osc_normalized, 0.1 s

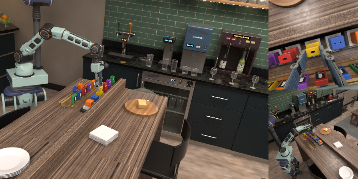R 534 404 120, 14 11 -98, 63 -78 0, 39. Base. Camera 2030 -442 842, -73 57 -39, 57 81 12

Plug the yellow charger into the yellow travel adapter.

[0.000, 0.000, 0.000, 0.000, 0.000, 0.000, 0.23, 0.000, 0.000, 0.000]
